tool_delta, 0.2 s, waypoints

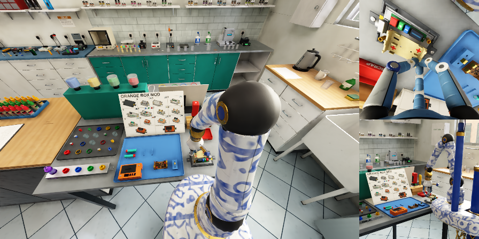R 82 656 348, 0 100 0, -100 0 -9, 0, tips 0 -9 146, 5 4 146, -6 5 145. Base. Camera 717, 0 73 68, 100 0 0

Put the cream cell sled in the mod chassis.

R500500513501500500507t500516491i483489487m518489487 B500500500
